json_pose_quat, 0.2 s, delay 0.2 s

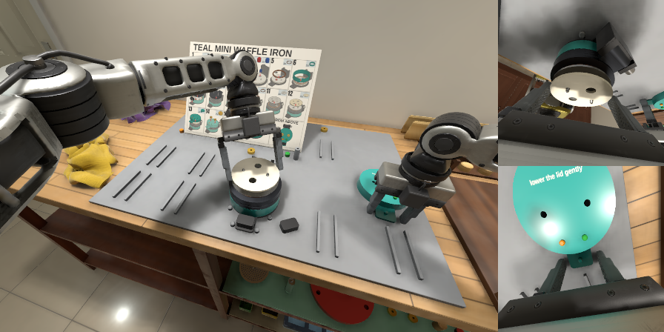R 393 -311 24, 0 0 -100, -37 -93 0, 58. L 447 -5 103, -49 -17 -86, 27 -96 4, 107. Base. Head 1 42. Camera 123 2 405, 74 1 -67, 2 -100 0
{"right": {"position": [0.393, -0.311, 0.024], "rotation": [0.002, 0.982, -0.188, 0.000], "gripper": 0.058}, "left": {"position": [0.447, -0.005, 0.103], "rotation": [0.055, 0.955, 0.125, -0.262], "gripper": 0.107}, "base": [0.000, 0.000, 0.000], "head": [0.018, 0.733]}

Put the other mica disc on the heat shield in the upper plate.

{"right": {"position": [0.393, -0.311, 0.023]}, "left": {"position": [0.447, -0.005, 0.094], "rotation": [0.056, 0.956, 0.125, -0.261], "gripper": 0.101}}
